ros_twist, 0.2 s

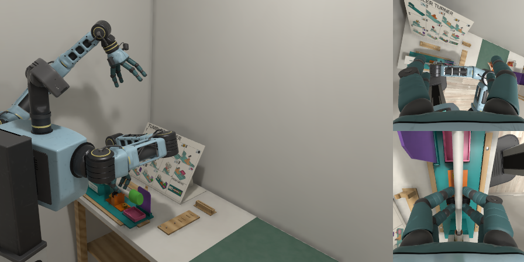R 394 -56 877, -4 -10 -99, -95 31 1, 9, tips 19 -13 128, 19 13 130, -19 12 130, -19 -12 129. L 454 -68 1368, 35 -36 -87, -7 -93 36, 112, tips 19 66 131, 19 -66 131, -19 -66 131, -19 66 131. Base. Camera -723 -929 1697, 85 39 -35, 44 -90 7

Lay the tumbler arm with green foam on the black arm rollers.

right_twist: {linear: {x: 0.007, y: 0.015, z: -0.014}, angular: {x: 0.14, y: -0.06, z: 0.00}}
right_gripper: {position: 0.000}
right_thumb: {thumb_x: 0.000, thumb_y: 0.000, thumb_z: 0.000}
right_index: {index_x: 0.000, index_y: 0.000, index_z: 0.000}
right_middle: {middle_x: 0.000, middle_y: 0.000, middle_z: 0.000}
right_ring: {ring_x: 0.000, ring_y: 0.000, ring_z: 0.000}
left_twist: {linear: {x: -0.001, y: -0.004, z: 0.000}, angular: {x: 0.00, y: 0.00, z: 0.00}}
left_gripper: {position: 0.112}
left_thumb: {thumb_x: 0.000, thumb_y: 0.000, thumb_z: 0.000}
left_index: {index_x: 0.000, index_y: 0.000, index_z: 0.000}
left_middle: {middle_x: 0.000, middle_y: 0.000, middle_z: 0.000}
left_ring: {ring_x: 0.000, ring_y: 0.000, ring_z: 0.000}
cmd_vel: {linear: {x: 0.000, y: 0.000}, angular: {z: 0.00}}
